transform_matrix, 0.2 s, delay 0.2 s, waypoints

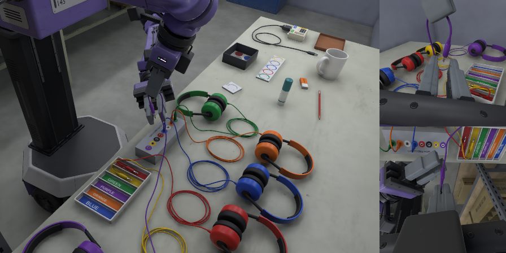R 579 -290 954, -30 -5 -95, 17 -98 0, 1. L 583 -282 876, 53 -85 1, -80 -50 -32, 18. Camera 842 -761 1327, -26 71 -66, 91 41 9
right matrix: 0.938 0.174 -0.301 0.579 0.166 -0.985 -0.054 -0.290 -0.306 0.001 -0.952 0.954; gripper: 0.001
left matrix: -0.279 -0.802 0.528 0.583 -0.162 -0.503 -0.849 -0.282 0.947 -0.323 0.011 0.876; gripper: 0.018

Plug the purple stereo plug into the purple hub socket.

right matrix: 0.940 0.173 -0.294 0.579 0.165 -0.985 -0.052 -0.290 -0.298 0.000 -0.955 0.954; gripper: 0.000
left matrix: -0.293 -0.799 0.526 0.587 -0.158 -0.502 -0.850 -0.288 0.943 -0.332 0.021 0.876
